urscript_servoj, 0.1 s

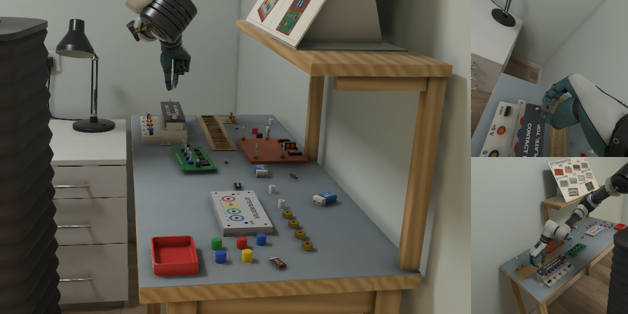R joints -25 56 116 27 -50 39, 371 -422 120, 0 0 -100, 99 -13 0, 17, tips 15 29 125, 24 60 126, 6 62 125, -10 43 56, -22 42 51. Torso joints 448. Base. Camera -1394 -602 474, 95 -1 -31, 0 -100 4
servoj([-0.4329, 0.9738, 2.0251, 0.4682, -0.8744, 0.6756])
rq_move(211)
set_thumb([0.015, 0.029, 0.125])
set_index([0.024, 0.060, 0.126])
set_middle([0.006, 0.062, 0.125])
set_ring([-0.010, 0.043, 0.056])
set_little([-0.022, 0.042, 0.051])
set_torso([0.448])
set_base([0.000, 0.000, 0.0000])

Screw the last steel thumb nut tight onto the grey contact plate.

servoj([-0.4245, 0.9658, 2.0248, 0.4693, -0.8823, 0.6685])
rq_move(250)
set_thumb([0.017, 0.043, 0.121])
set_index([0.023, 0.052, 0.124])
set_middle([0.006, 0.056, 0.123])
set_ring([-0.010, 0.042, 0.056])
set_base([0.000, 0.000, -0.0002])
